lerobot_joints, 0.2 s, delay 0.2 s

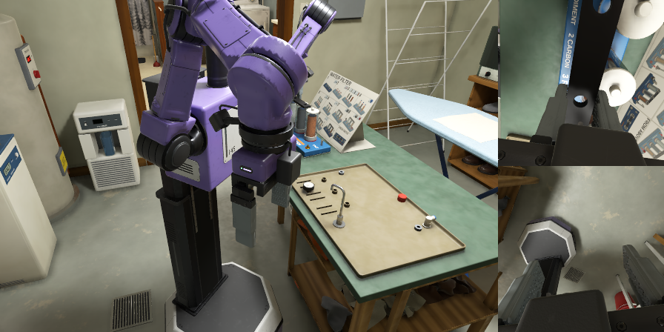R joints 170 -14 -35 100 47 -95 -8, 418 -383 417, 0 0 -100, 0 -100 0, 94. L joints 154 29 -104 110 57 -65 31, -3 646 218, 0 0 -100, 60 80 0, 32. Torso joints 726. Base. Camera 606 -720 736, -46 72 -51, 85 53 -1
{"right_j1.pos": 169.6, "right_j2.pos": -14.2, "right_j3.pos": -34.8, "right_j4.pos": 100.2, "right_j5.pos": 46.7, "right_j6.pos": -95.5, "right_j7.pos": -7.9, "right_grip.pos": 100, "left_j1.pos": 154.3, "left_j2.pos": 29.1, "left_j3.pos": -103.9, "left_j4.pos": 109.9, "left_j5.pos": 57.3, "left_j6.pos": -64.9, "left_j7.pos": 31.4, "left_grip.pos": 34, "t1.pos": 725.6, "forward.pos": 0.0, "left.pos": 0.0, "turn_left.pos": 0.0}

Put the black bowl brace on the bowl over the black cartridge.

{"right_j1.pos": 169.7, "right_j2.pos": -14.3, "right_j3.pos": -34.8, "right_j4.pos": 100.3, "right_j5.pos": 46.7, "right_j6.pos": -95.4, "right_j7.pos": -7.9, "right_grip.pos": 100, "left_j1.pos": 154.2, "left_j2.pos": 29.5, "left_j3.pos": -104.1, "left_j4.pos": 109.9, "left_j5.pos": 57.5, "left_j6.pos": -64.4, "left_j7.pos": 31.2, "left_grip.pos": 1, "t1.pos": 725.8, "forward.pos": 0.2, "left.pos": 0.0, "turn_left.pos": 0.0}
